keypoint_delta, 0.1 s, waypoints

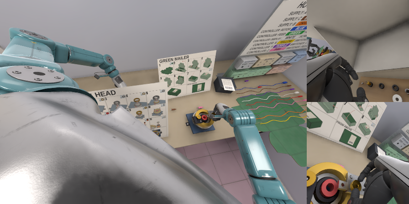R 367 572 259, 0 100 0, 37 0 93, 9, tips 17 30 106, 18 65 107, 7 44 69. L -201 567 415, 0 100 0, -75 0 66, 11, tips 17 -28 107, 18 -66 107, 6 -44 74. Base. Head 39 58. Camera 674, 0 85 53, 100 0 0

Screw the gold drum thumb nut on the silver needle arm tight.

R499499500503501505500501496t500501500i500499500m500500499 L500500500497500503503500497t500500500i500500500m500500499 B500500500
